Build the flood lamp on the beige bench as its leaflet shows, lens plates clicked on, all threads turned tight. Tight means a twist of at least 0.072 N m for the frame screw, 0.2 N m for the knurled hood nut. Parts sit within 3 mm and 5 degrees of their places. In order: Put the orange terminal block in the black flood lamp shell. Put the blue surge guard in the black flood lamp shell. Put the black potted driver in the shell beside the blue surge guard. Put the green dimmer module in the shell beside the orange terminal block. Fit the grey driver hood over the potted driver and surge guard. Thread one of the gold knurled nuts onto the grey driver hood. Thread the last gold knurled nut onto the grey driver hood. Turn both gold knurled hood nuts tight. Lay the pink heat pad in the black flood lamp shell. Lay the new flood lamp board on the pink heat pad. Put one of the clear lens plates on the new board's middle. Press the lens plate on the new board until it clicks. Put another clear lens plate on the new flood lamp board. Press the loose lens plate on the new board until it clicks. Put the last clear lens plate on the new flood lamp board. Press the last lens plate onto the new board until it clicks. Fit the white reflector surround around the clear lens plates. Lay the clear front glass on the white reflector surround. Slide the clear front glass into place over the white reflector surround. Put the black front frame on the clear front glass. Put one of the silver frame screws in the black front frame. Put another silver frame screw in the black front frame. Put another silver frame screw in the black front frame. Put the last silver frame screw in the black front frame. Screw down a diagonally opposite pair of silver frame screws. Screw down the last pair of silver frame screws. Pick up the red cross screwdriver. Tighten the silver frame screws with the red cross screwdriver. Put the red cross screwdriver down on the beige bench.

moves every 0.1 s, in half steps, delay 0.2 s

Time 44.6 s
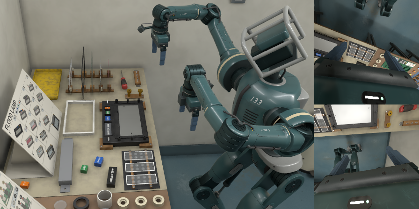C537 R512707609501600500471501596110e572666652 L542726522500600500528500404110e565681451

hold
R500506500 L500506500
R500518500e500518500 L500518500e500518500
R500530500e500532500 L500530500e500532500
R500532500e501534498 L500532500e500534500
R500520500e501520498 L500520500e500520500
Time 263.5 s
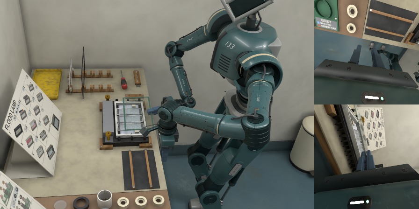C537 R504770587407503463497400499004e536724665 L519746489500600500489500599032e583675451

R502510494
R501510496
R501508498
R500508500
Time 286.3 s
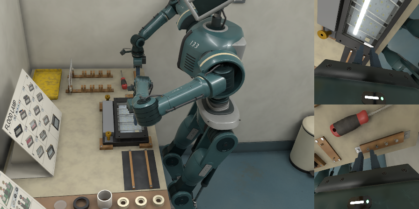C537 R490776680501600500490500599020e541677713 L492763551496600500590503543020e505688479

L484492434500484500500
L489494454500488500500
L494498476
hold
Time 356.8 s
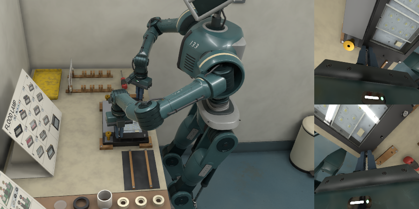C537 R494773622500600501426500567008e512705694 L473774548500600500600500506008e502691483

R499500498499622502500 L501498498499616502500
R498500499499622502500 L501498498499616502500
R498500499499622502500 L500498500498616499500
R498500499499622502500 L500498500498616499500
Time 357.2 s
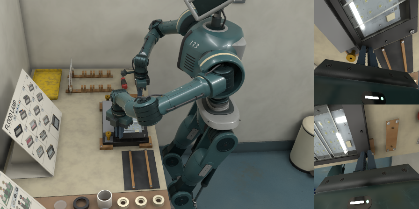C537 R494773622501600501504499600008e514709693 L473774547500600500571500430008e501687484

R498500499499620504500e513516499 L500498500500616500500
R499500502499622504500 L500498500500616500500
R499500502499614502500 L500498500500616500500e495482505
R499500502500574500500 L500498500499616502500
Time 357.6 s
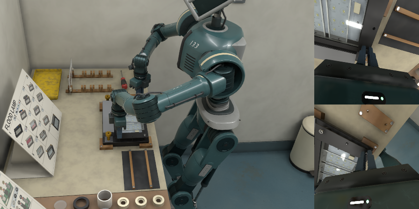C537 R494773622500600500585500552008e517713693 L473774547500600500486500401008e500685485

L500498500499608502500
L499498502500570500500
R501500502500500500500 L499498502498528499500
hold
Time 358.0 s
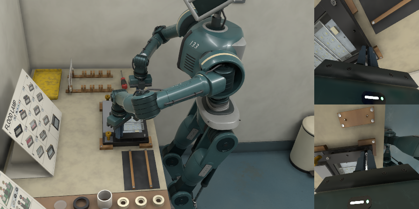C537 R494773621500600500598500522008e519715692 L473774547500600500426500433008e499683486

hold
R501500502502498501510 L499498502500498500510
R501500502502498501508 L499498502500498500508
hold
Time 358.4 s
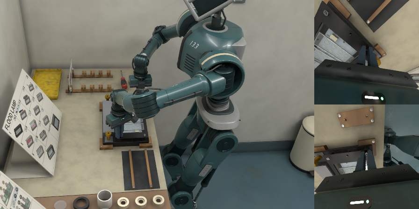C537 R494773621500600500598500522008e519715693 L473774547500600500424500435008e499682486

hold
R500500500500492500500 L501502498500494500500
R500500500500452500500 L501502498499454502500
R500500500501408498500 L500500500501412502500
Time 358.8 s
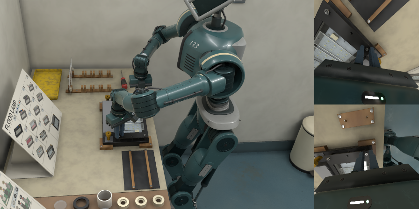C537 R494773622500600501597500523016e519715693 L473774547500600500425500434016e499682487

R501498498501382498500 L500500500502388501500
R500500500501378498500 L500500500501386498500e503508497
R500500500501378498500 L500500500500384500500
R500500500501380498500e483476504 L500500500500384500500
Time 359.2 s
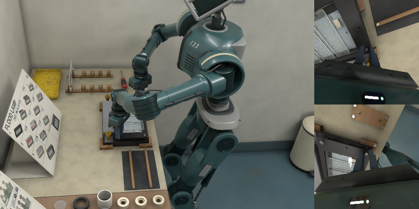C537 R494773622500600500564500577016e516711693 L473774547500600500476500403016e500685485

R500500500500380500500 L501500498500384500500
R500500500500380500500 L499500498500386500500
R500500500501378498500 L500500500501386502500
R500500500502378499500 L500500500500384500500
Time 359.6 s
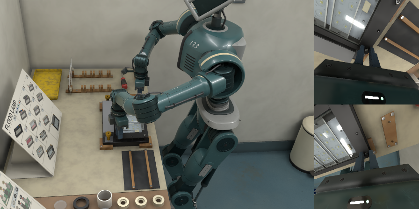C537 R494773622500600500483500598016e513707694 L473774547500600500556500417016e501687485

R498500499502378501500e484480500 L500500500500384500500
R501500498500378500500 L500500500500384500500
R500498500501380498500 L500500500501384502500e505510495
R500498500501380498500 L500500500501384502500
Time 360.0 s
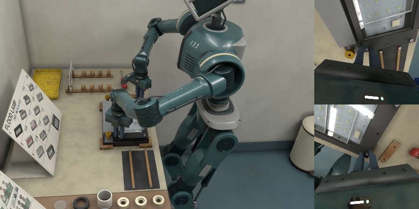C537 R494773622500600500413500550016e510703694 L473774547500600500599500485016e502691483

R500500500500380500500 L500500500500386500500
R500502500500378500500 L500500500500386500500
R500500500502378501500e485480496 L500500500500384500500
R500500500502378501500 L502502501500384500500
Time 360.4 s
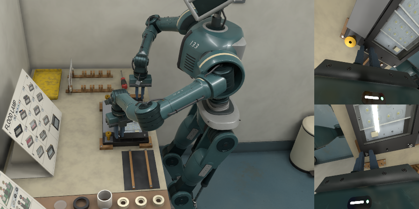C537 R494773622500600500406500467016e508700694 L473774547500600500578500562016e503694483

R500498500500378500500 L500500500502384501500
R500500500501378498500 L500500500499384502500
R500500500502378501500 L500500500500384500500e506516500
R501500498502380501500 L500500500500386500500
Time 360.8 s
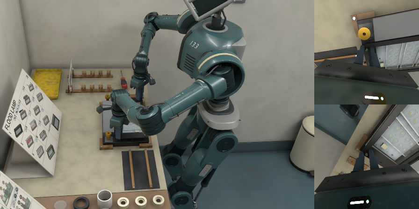C537 R494773622500600500465500406016e506696693 L473774547500600500507500600016e505698482

R501500498500380500500 L498500499500384500500
R501500498501378498500e485478494 L500500500500384500500
R500500500501378498500 L500500500500384500500
R498498499500386500500 L500500500499386502500
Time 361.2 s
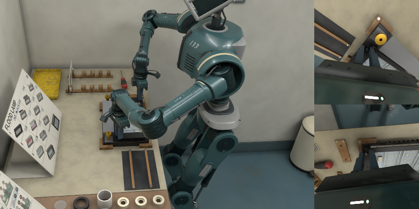C537 R494773622500600500549500413016e503693692 L473774547500600500431500572016e507702482

R499500502500426500500 L500502500499384502500e508518500
R500500500 L500500500500392500500
R500500500 L500500500502430501500
R500500500500500500500 L500500500500472500500
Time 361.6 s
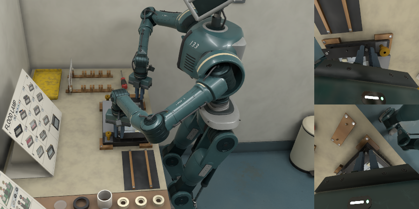C537 R494773622500600500592500460016e501690691 L473774547500600500400500499016e509706482

R500500500
L500500500
R500500500500500500484 L500500500500502500484
hold
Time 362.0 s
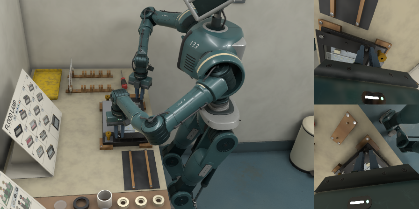C537 R494773622500600500592500461016e501690691 L473774547500600500403500477016e509707482

L500500500
hold
R502500501500508500500 L500500500500508500500
R502500501500548500500 L500500500500546500500
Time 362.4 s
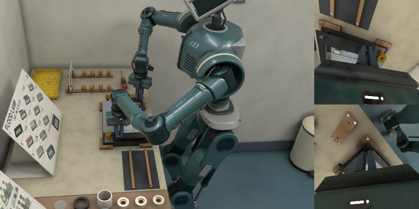C537 R494773622500600500592500461007e501690691 L473774547500600500402500478008e509707482

R502500501500594500500 L500500500500588500500
R502500501500618500500 L500500500500610500500
R502500499498622499500e510514503 L500500500500614500500e488474499
R502500499498622499500 L500500500500614500500
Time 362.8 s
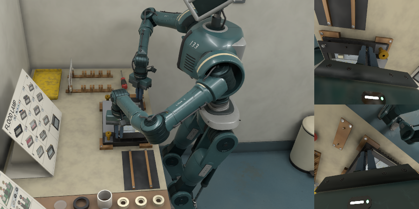C537 R493773622500600501559501419007e503693692 L473774547500600500404500529008e508704482

R502500499498622499500 L502500501500616500500
R502500499498622499500 L502500501498616499500
R502500499498624499500 L502500501498616499500
R503500497498624499500 L502500501499616498500
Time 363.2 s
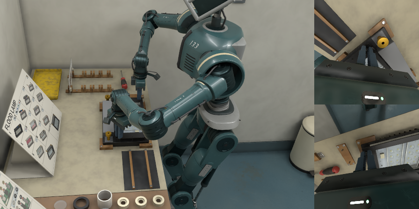C537 R493773622500600501487501401007e505696693 L473774547500600500447500585008e506699482

R503500497498624499500 L502500501501616498500e489476503
R503500497498622501500 L502500501500616500500
R503500497498622501500e510514501 L502500501500616500500
R501500496498624501500 L502500499498616499500
